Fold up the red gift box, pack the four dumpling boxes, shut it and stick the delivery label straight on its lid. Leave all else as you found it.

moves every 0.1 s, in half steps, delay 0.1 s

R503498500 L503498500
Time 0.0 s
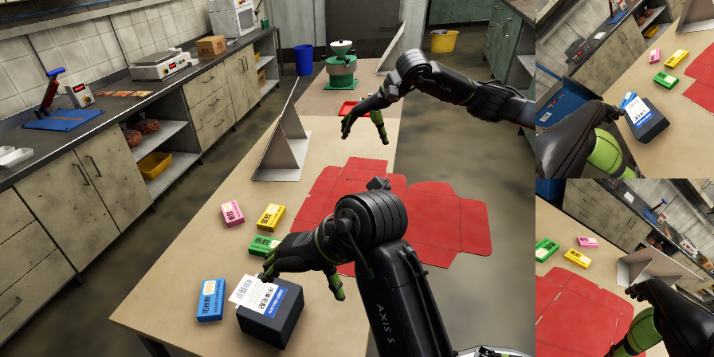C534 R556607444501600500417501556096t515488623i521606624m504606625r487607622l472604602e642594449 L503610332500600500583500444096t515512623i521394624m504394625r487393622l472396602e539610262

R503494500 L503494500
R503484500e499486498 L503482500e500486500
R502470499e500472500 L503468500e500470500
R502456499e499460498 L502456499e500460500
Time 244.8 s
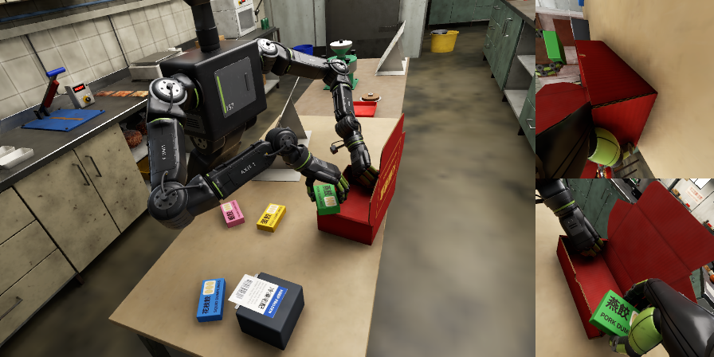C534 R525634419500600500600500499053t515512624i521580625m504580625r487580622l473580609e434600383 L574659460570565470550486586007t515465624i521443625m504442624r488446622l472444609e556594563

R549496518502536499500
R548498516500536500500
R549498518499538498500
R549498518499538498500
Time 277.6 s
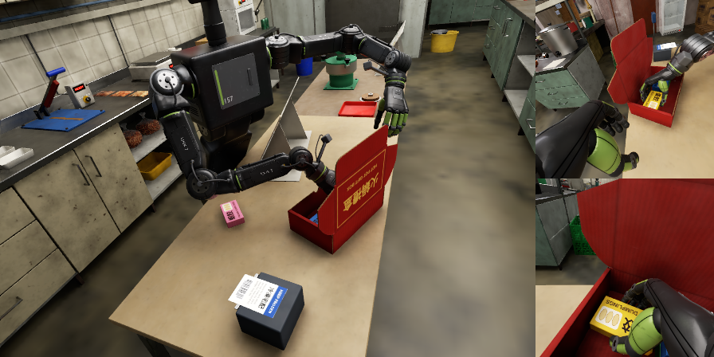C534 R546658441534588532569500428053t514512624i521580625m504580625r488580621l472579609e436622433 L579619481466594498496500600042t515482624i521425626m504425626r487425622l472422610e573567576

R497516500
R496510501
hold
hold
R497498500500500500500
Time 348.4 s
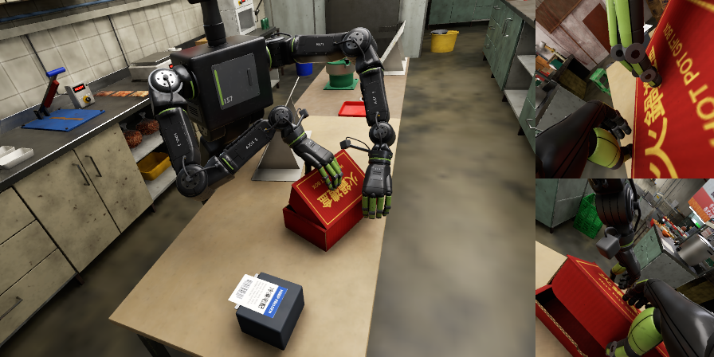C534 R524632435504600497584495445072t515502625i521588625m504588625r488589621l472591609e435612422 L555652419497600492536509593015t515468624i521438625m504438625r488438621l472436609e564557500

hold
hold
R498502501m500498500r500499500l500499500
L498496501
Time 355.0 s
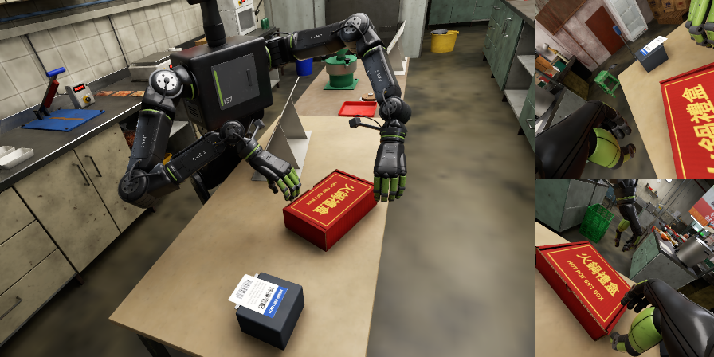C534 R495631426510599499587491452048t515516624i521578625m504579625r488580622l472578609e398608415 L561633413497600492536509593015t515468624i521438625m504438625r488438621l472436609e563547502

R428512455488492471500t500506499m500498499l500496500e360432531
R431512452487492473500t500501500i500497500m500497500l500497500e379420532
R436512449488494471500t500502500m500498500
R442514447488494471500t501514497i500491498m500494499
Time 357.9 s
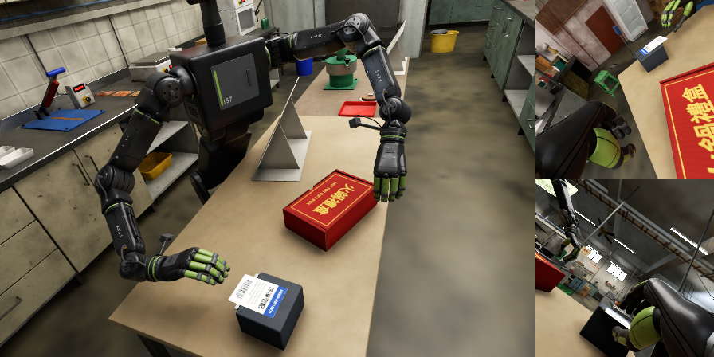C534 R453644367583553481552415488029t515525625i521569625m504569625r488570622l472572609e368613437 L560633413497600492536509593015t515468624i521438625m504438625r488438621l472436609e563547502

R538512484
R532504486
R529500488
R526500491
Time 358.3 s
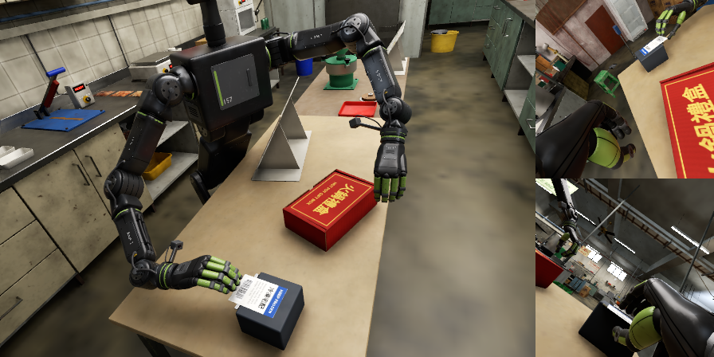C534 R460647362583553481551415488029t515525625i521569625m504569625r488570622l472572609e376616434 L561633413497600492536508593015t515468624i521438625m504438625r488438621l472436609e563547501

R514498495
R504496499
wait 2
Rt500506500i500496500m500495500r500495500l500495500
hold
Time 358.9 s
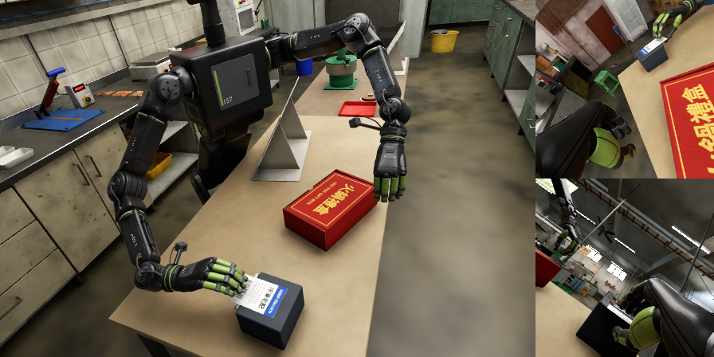C534 R463648361583553481552415488029t515525625i521569625m504569625r488570622l472572609e379617432 L560633413497600492536508593015t515468624i521438625m504438625r488438621l472436609e563547502

Rt500506500i500496500m500495500r500495500l500495500
Rt500505500i500495500m500494500r500495500l500495500
Rt500505500m500495500r500495500l500495500
Rt500505500i500495500m500494500r500495500l500495500
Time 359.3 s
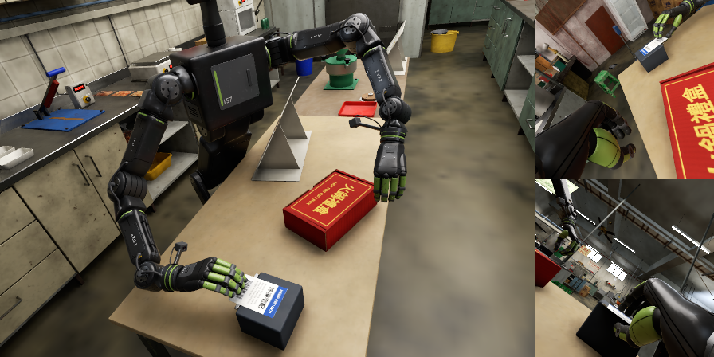C534 R463648361583553481552415488017t515532625i521564625m504563626r488564622l472566609e379617432 L561633413497600492536509593015t515468624i521438625m504438625r488438621l472436609e563547502

Rt500505500i500495500m500494500r500494500l500495500
Rt500505500i500495500m500494500r500495500l500495500
Rt500505500i500495500m500494500r500494500l500495500
Rt500505500i500495500m500500499r500494500l500495500
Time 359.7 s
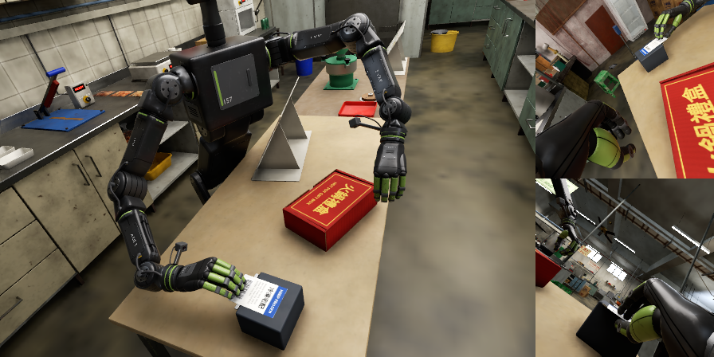C534 R463648361583553481552415488006t515537625i521559625m504557626r488558622l472560609e379617432 L561633413497600492536509593015t515468624i521438625m504438625r488438621l472436609e563547502

Rt500505499i500495500l500495500
Rt500506498i500498499m500496498r500495500l500494500
Rt501512496i500495498m500494499r500497499
Rt501518493i499492496m500493498r500496498
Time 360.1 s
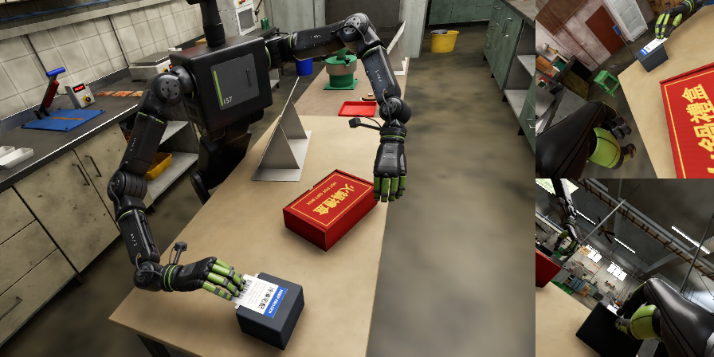C534 R463647361583553481551415488002t515538625i521555626m504556625r487552623l472553609e379617432 L560633413497600492536509593015t515468624i521438625m504438625r488438621l472436609e563547501

Rt502521492i499492496r501495498
Rm500493497r501496498
Rt502518493
Ri500492497
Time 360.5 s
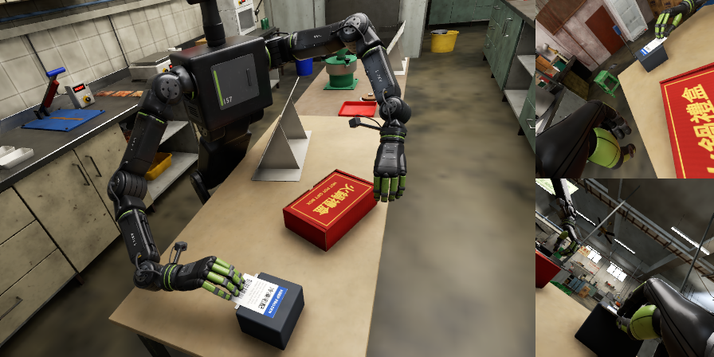C534 R463647361583552481551415489000t515541624i521554625m504555626r487552622l472550609e379616432 L560633413497600492536509593015t515468624i521438625m504438625r488438621l472436609e563547501

hold
hold
R501494502
R501484502
R500478503
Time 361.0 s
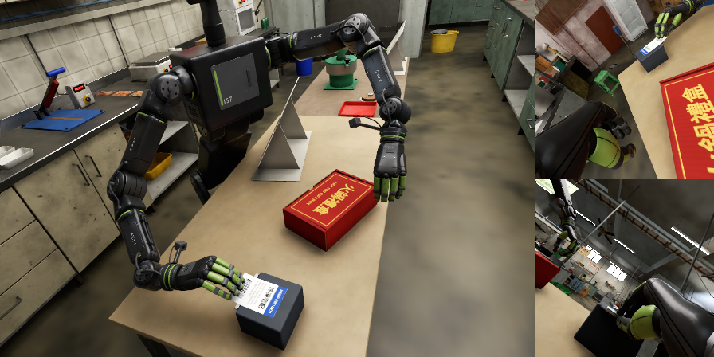C534 R463646361583552481551415489000t515542624i521554625m504554626r488551622l472550609e379616432 L560633413497600492536508593015t515468624i521438625m504438625r488438621l472436609e563548501

R501476504
R499468506t501515494i499491497m501494497
R498460504
R498456504
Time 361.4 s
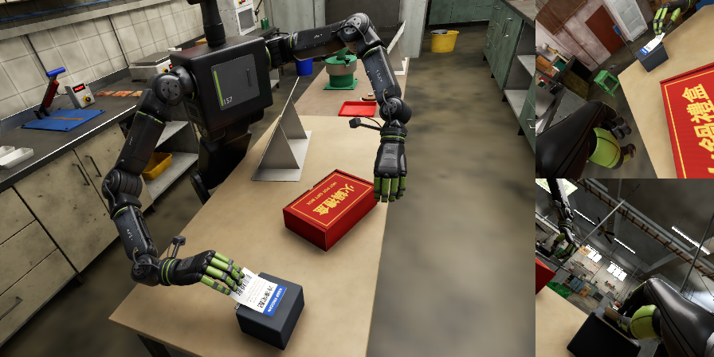C534 R463642361583553481552415488000t515543624i521554625m504553625r488549621l472550609e376614432 L561633413497600492536508593015t515468624i521438625m504438625r488438621l472436609e563547502

R500456503
R500458503
R500456503
R501452504
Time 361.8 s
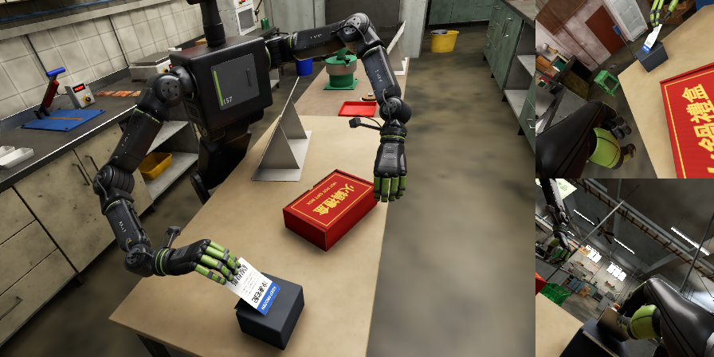C534 R463633361583553481552415488000t515543624i521554625m504553625r488548621l472550609e372610431 L561633413497600492536509593015t515468624i521438625m504438625r488438621l472436609e563547502

R501446504
R501442504
R500444503t501513495m500493496
R500464503
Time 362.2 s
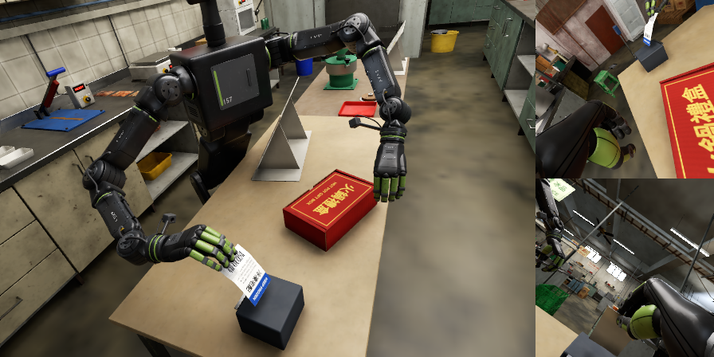C534 R463621361583553481552415488000t515543624i521554625m504553625r488548621l472550609e367605430 L560633413497600492536508593015t515468624i521438625m504438625r488438621l472436609e563547502

hold
hold
hold
hold
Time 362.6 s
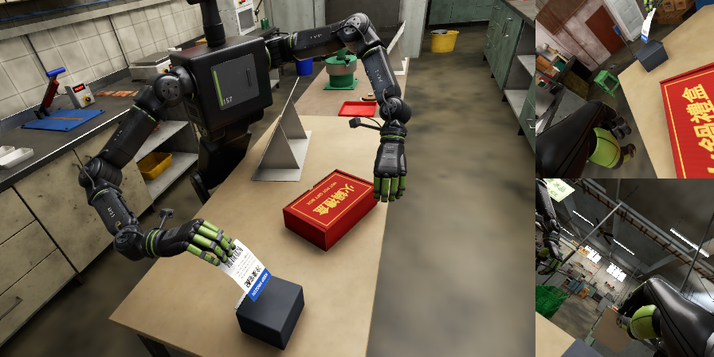C534 R463618361583553481552415488000t515543624i521554625m503553625r488548620l472550609e366603429 L561633413497600492536508593015t515468624i521438625m504438625r488438621l472436609e563547502

R522494539505506514500 L502490516502504499500t500506500i500494500m500494500r500494500l500494500
R544490574511512527500 L507484530506508498500t500518500i500482500m500482500r500486500l499482500e509492516
R551488590510512533500 L510480536508508497500t500520500i500480500m500484500r500480500l499482500e510488520
R547488585510510530500 L508482534508506497500m500486500r500485500l501486500e509490518
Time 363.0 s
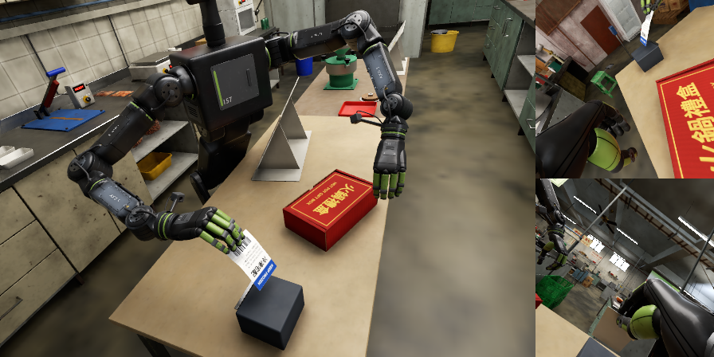C534 R469618371574564480561423481000t515543624i521554625m503553625r488548620l472550609e361597430 L561631417498600495539505592037t515479625i521427625m504427625r488428622l471424610e564546504

R537492565507508522500 L505486524506506498500e507496512
R523494540504508515500 L502492516m500496500
R517494529504506512500 L503494513503502500500r500499500
R515494529506504511500 L503492513504502499500
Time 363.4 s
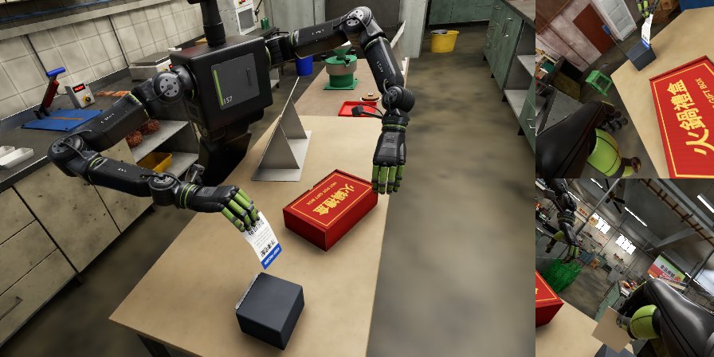C534 R476617383562576479571435473000t515543624i521554625m503553625r488548620l472550609e359581424 L563628422499600499543502590057t515489624i521417625m504417625r488417621l473415610e566544507

R513496530504504509500 L503492513
R515496533504504512500 L501490514502504499500e506502508
R528496544506506518500 L503490520504506499500e508504514
R543494560508510524500t501512495i499490495m501493496 L505488526506506498500e509500518
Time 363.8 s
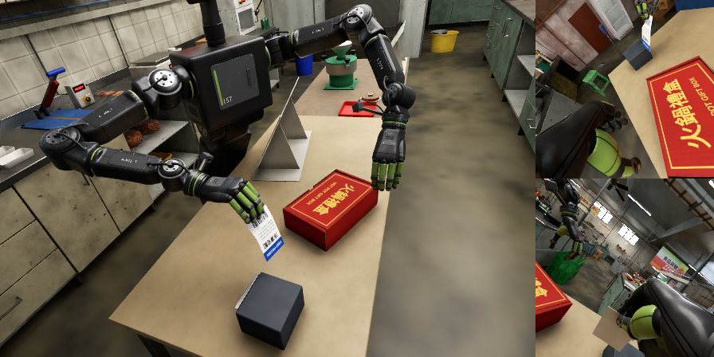C534 R479616389554582480575442468000t515543624i521554625m503553625r488548620l472550609e361573420 L563627424500600501545499589057t515490624i521417625m504417625r488417621l473415610e566543509

R551500574506508521500 L503484530506506498500e509496518
R555502576499506506500 L501482534509508498500e509494521
R556502570493508490500e558566481 L500482536509508498500e509496521
R558502566490508480500e560580489 L497482535508508497500e509496521
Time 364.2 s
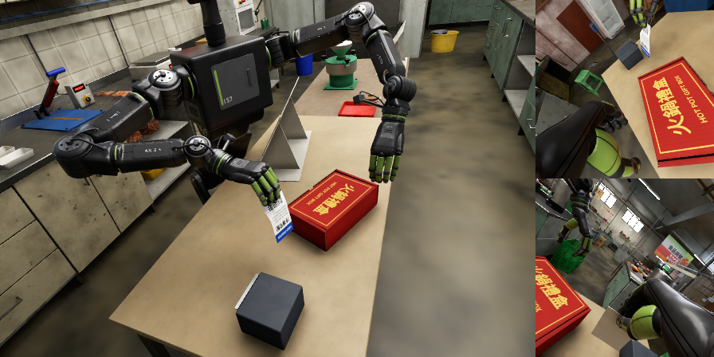C534 R490617404545587479578450462000t515543624i521554624m504552625r488548620l472550609e372576412 L564624431502600507549493587057t515490624i521417625m504417625r488417621l473415610e568542513

R560504565487506477500 L492484536508508497500e509498521
R563504563487506477500 L490486536509508498500e509500521
R565506561487506477500 L490488536509510498500e507500520
R565506561487506477500 L488488534509508498500e507500520
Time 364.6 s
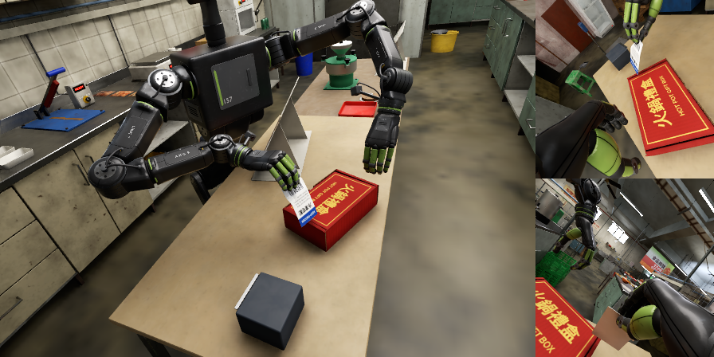C534 R504618417557576469567435464000t515543624i521554624m504552625r488548620l472550609e386594411 L562621439504599513555487583057t515490624i521417625m504417625r488417621l473415610e570541519

R563506563486506478500 L485488534509508498500e507502520
R563506563486506478500 L485486534508508497500e507504520
R563508563487506477500 L484486535508508497500e506502518
R563508560487506477500 L484488535509508498500
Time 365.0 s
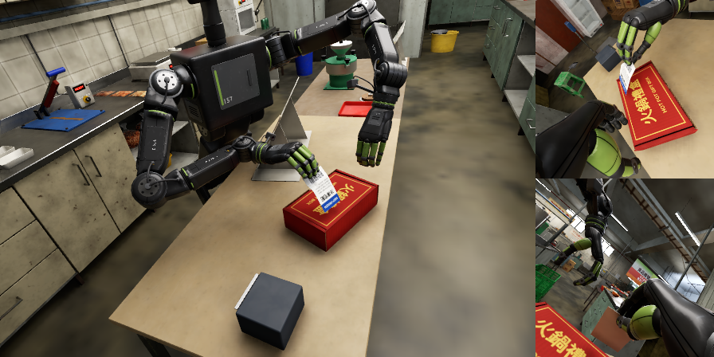C534 R518619430567562459553422468000t515543624i521554624m504552625r488548620l472550609e404612418 L560619446507598518559481578057t515490624i521417625m504417625r488417621l473415610e572541523

R548504546489504483500 L487490525506506498500
R521502524 L493496513
hold
hold
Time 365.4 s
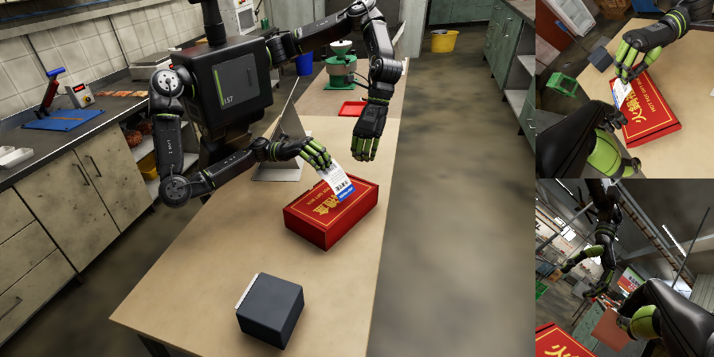C534 R527620438571553454545415472000t515543624i521554624m504552625r488548620l472550609e415622427 L558618451509597521562478576057t515490624i521417625m504417625r488417621l473415610e573539526

hold
hold
R497498500t500512496i499491497m501492496
R496498498 L496496501
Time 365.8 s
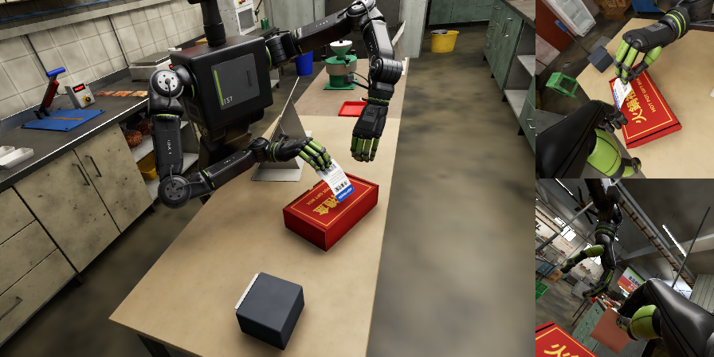C534 R527620437571553454545415472000t515543624i521554624m504552625r488548620l472550609e415622427 L558618450509597521562478576057t515490624i521417625m504417625r488417621l473415610e573539526

hold
hold
hold
R501518504 L488506491
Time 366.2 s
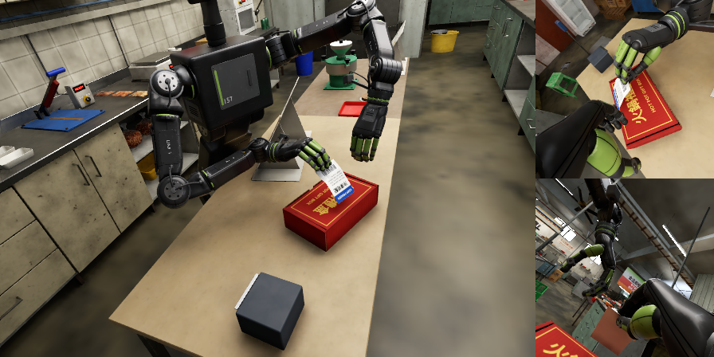C534 R527620437571553454545415472000t515542624i520554625m505552625r488548620l472550609e415621426 L557618450509597521562478576057t515490624i521417625m504417625r488417621l473415610e572539526

R502534506 L478514484
R501534504 L474516479
R500526503e500502503 L474516479
R495522504499498498500 L474516479
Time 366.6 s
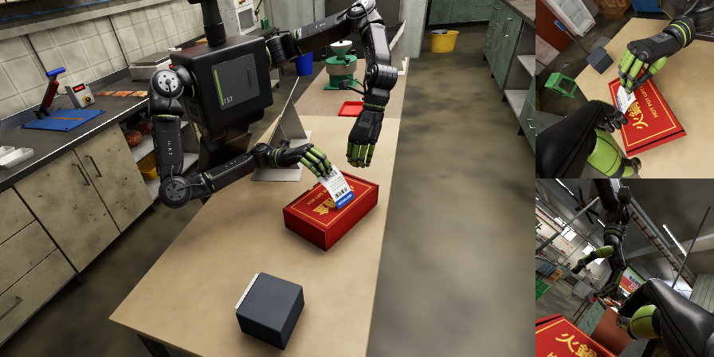C534 R527626438571553454545415472000t515542624i520554625m505552625r488548620l472550609e414623428 L554621447509597522562478576057t515490624i521417625m504417625r488417621l473415610e572540522

R492520506498500497500 L474516482
R490522510496500495500 L474516482500500500500
R488522514497500492500 L475514481
R485522514497500492500 L474514479
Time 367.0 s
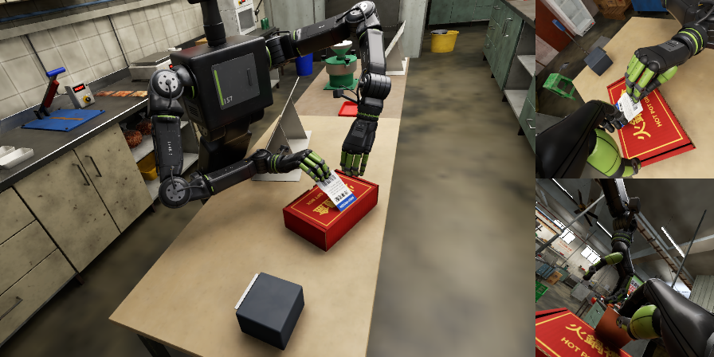C534 R526631439573551454543414473000t515542624i520554625m505552625r488548620l472550609e413624430 L549624443509597522562478575057t515490624i521417625m504417625r488417621l473415610e570541516

R485520514496500495500 L474516479
R488522511496500495500 L475516481
R492524509 L475514481
R492524509498500497500 L474514482
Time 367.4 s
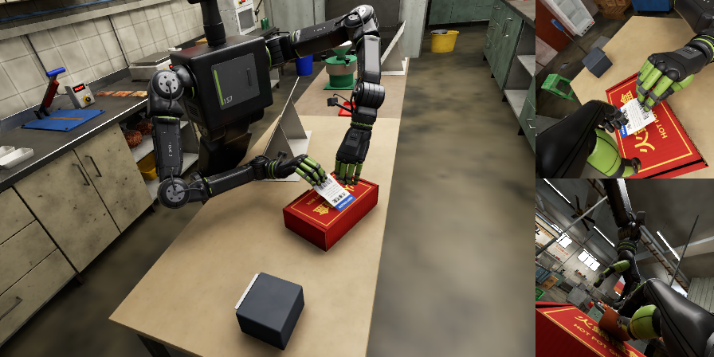C534 R524636441575546453539411475000t515542624i520554625m505552625r488548620l472550609e411627433 L544628438509597522562477575057t515490624i521417625m504417625r488417621l473415610e567543510

R492520509498500497500 L475514484
R495512506 L484510489
R498504504499500498500
hold
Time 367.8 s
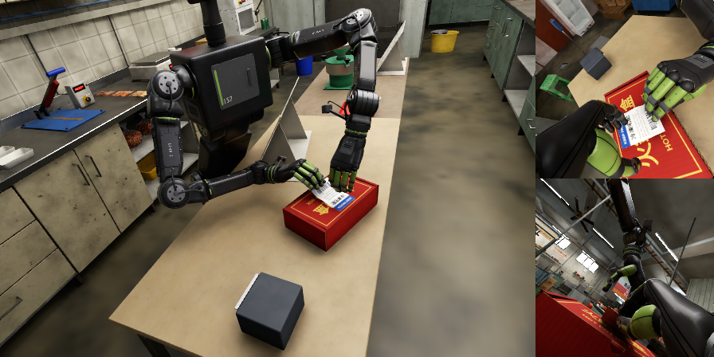C534 R522640443576544452537410477000t515542624i520554625m505552625r488548620l472550609e410628435 L539631434509597522562477575057t515490624i521417625m504417625r488417621l473415610e565545505

hold
R498496501
hold
L500496503
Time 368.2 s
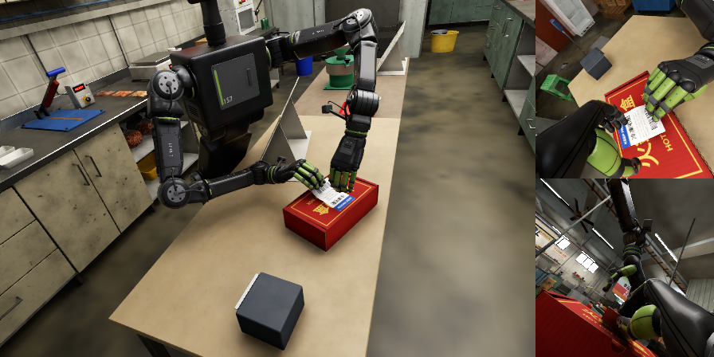C534 R522640443576544452537410477000t515542624i520554625m505552625r488548620l472550609e410628435 L540631434509597522562477575057t515490624i521417625m504417625r488417621l473415610e565545505

hold
hold
hold
L498516501
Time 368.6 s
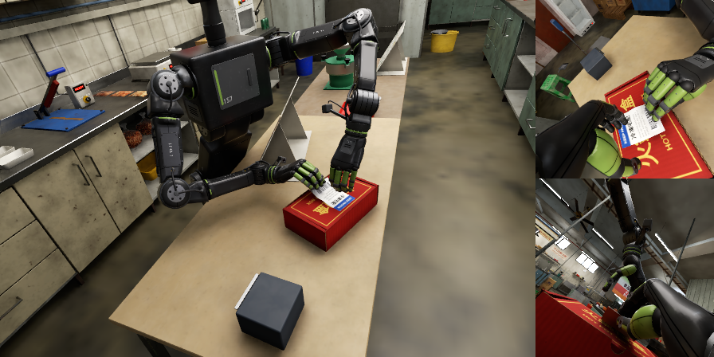C534 R522640443576544452537410477000t515542624i520554625m505552625r488548620l472550609e410628435 L540631434509597522562478575057t515490624i521417625m504417625r488417621l473415610e565545506

L498534501
L498542501
L501536502
L500526503
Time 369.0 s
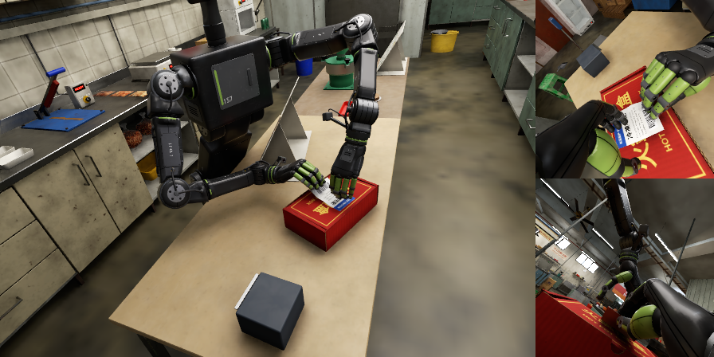C534 R522640443576544452537410477000t515542624i520554625m505552625r488548620l472550609e410628435 L540638434509597522562477576057t515490624i521417625m504417625r488417621l473415610e565549504

L497514502
L497512502
L498516504i500498501
hold
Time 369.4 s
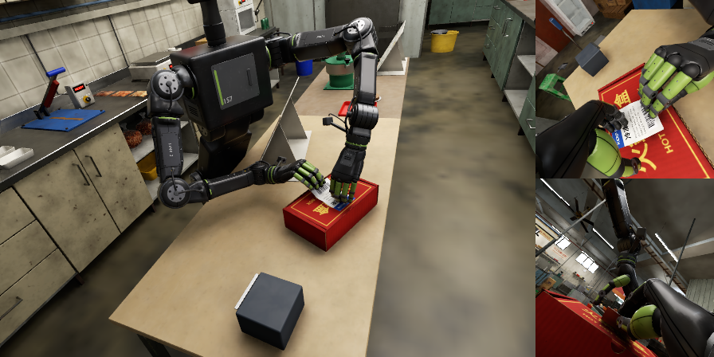C534 R522640443576544452537410477000t515542624i520553625m505551625r488548620l472550609e410628435 L540641434509597521562478576056t515490624i521419625m504418625r488417621l473415610e565551504

Li500496501
Li500495501m500497501
Li500494501
hold
Li500493500m500496501
Rt500511496i500494497m500495497
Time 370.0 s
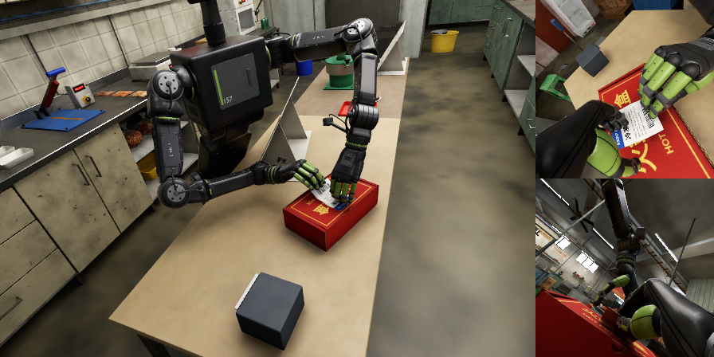C534 R523640443576544452537410477000t515542624i520553625m505551624r488548620l472550609e410628435 L540641434508598520562479576055t515490624i521420626m504419625r488417621l473415610e565551504

Rt500504499i500498499m500498499 Li500492500
Rt500499500i500501500m500501500r500501500l500501500 L499510506i500492500
Rt500497500i500503500m500503500r500504500l500504500 Li500491500m500495502
Rt500495500i500505500m500506500r500506500l500505500
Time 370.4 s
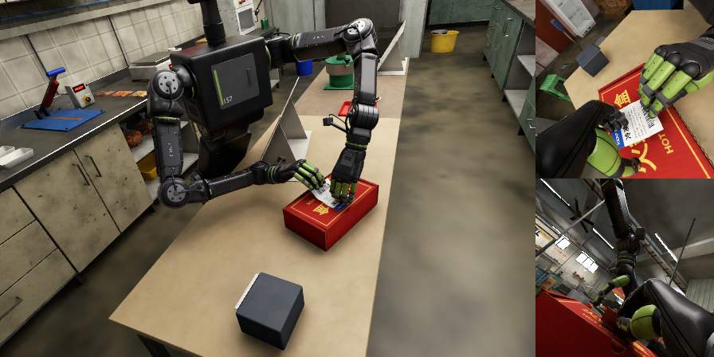C534 R523640443576544452537410477000t515541625i520554625m504551625r488548620l472550609e410628435 L540641434508598520562479576056t515490624i521420625m504418625r488417621l473415610e565551504

R498496501t500486499i500513500m500513500r500513501l500517500 Li501492500
R498494501t501485499i501510501m500512501r500511500l500512500
R498494501t501487498i501507501m500509501r500509501
R498494501t500493498r499508501l501505500 Lm499495502
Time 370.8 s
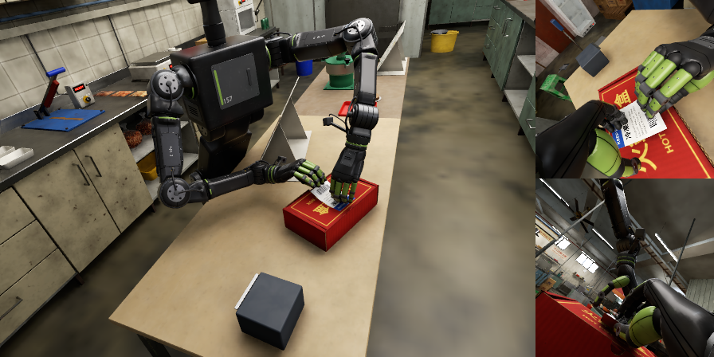C534 R523640443576544452537410477021t515527625i520564625m504563625r488559621l472564609e410628435 L540641434508598520562479576058t515490624i521416625m505418625r488417621l473415610e565551504

Ri500501500
R492496503t500500499 Li500496500m499494502
R486496505t499502500
R482496506t499503500
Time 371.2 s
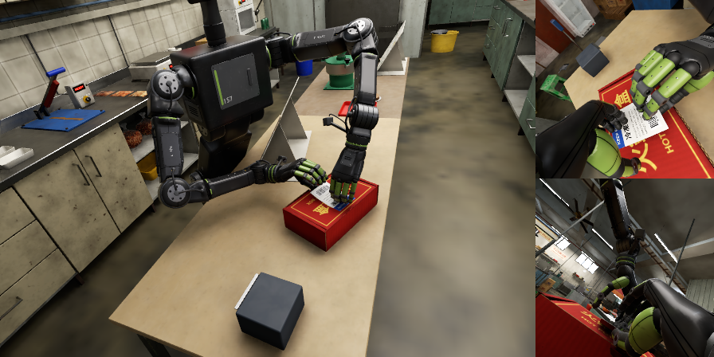C534 R523639443576543452537410477031t516521623i521566625m504566625r487567622l473568609e411628435 L540641434508598520562479576058t515490624i521415625m504418625r488417621l473415610e565551504

R480496507t500504501 Li500499500m499493501
R478496507t501505500e487494493
R472496503t501505500 Li499501501
R469496499t501505500
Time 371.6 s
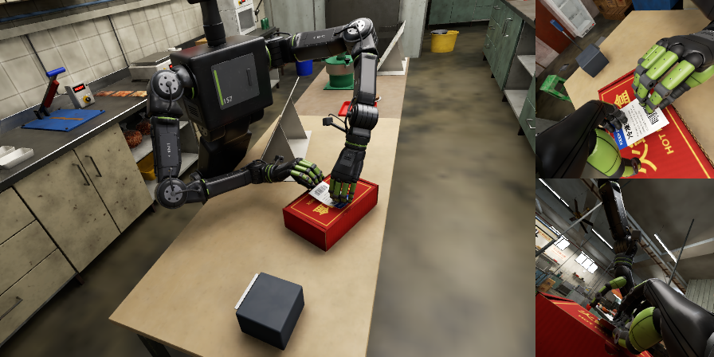C534 R520639443576543452537410477028t514523624i521567625m504566625r487567622l473569609e408627434 L539641434508598520562479576059t515490624i522413625m504417625r488417621l473415610e565551504

R466498495t501502500 Li499502501
R467498490 Li500503500
R460494480t500499500
R450490470 Li500504500
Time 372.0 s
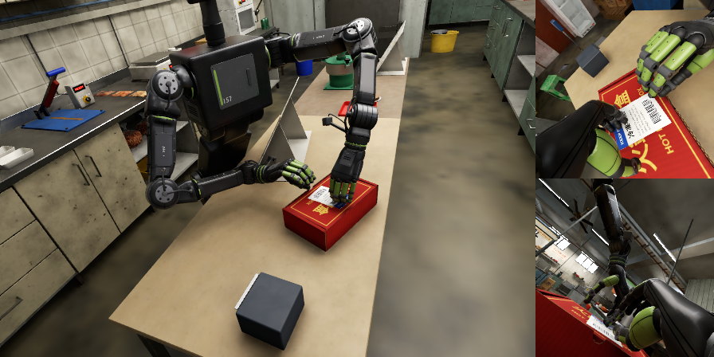C534 R513638442576543452537410477024t515527624i521567625m504566625r487567622l473569609e402625432 L539641434508598520562479576059t515490624i521414626m504417625r488417621l473415610e565551504

R442484464 Li500504500
R435478461e438452472 Li500504499m499494502
R430472458e433444471
R432470461e433442478
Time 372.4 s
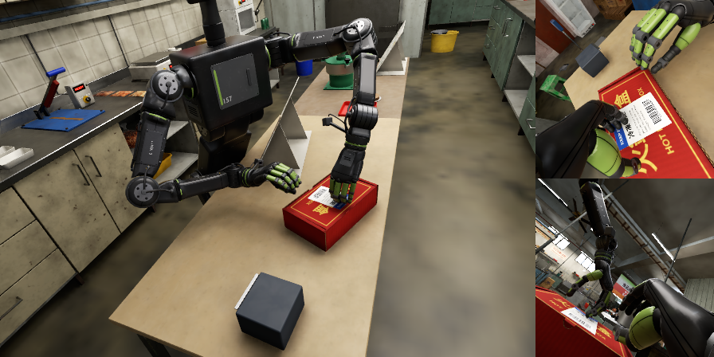C534 R500635435576544452537410477025t515527624i521567625m504566625r487567622l473569609e389617427 L539641434508598520562479576057t515490624i521418626m504417625r488417621l473415610e565551504

R459480476 Li500499500
R487492493
Li500498500
Lm499493502
